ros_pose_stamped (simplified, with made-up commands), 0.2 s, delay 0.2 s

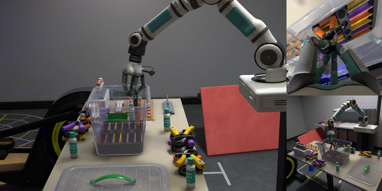R 663 -185 213, 20 8 -98, 97 15 21, 15, tips 0 -26 146, 8 -4 148, 6 8 148, -6 8 148, -4 -4 150. Base. Camera 569 1751 718, 2 -97 -26, -100 -1 -3
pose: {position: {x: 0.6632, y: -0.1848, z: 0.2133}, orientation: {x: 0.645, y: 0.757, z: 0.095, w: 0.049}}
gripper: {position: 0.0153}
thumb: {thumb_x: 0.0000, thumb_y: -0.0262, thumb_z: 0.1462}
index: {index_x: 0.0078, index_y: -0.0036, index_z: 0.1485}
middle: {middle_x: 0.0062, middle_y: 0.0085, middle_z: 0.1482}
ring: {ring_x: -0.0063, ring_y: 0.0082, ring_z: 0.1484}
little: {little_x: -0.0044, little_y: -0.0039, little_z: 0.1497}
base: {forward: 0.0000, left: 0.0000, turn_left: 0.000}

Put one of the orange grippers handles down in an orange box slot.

pose: {position: {x: 0.6639, y: -0.1823, z: 0.2054}, orientation: {x: 0.642, y: 0.759, z: 0.097, w: 0.039}}
gripper: {position: 0.0008}
thumb: {thumb_x: 0.0000, thumb_y: -0.0237, thumb_z: 0.1457}
index: {index_x: 0.0003, index_y: 0.0003, index_z: 0.1443}
middle: {middle_x: 0.0015, middle_y: 0.0021, middle_z: 0.1440}
ring: {ring_x: -0.0016, ring_y: 0.0024, ring_z: 0.1445}
little: {little_x: 0.0023, little_y: 0.0003, little_z: 0.1461}
base: {forward: -0.0001, left: 0.0002, turn_left: 0.000}
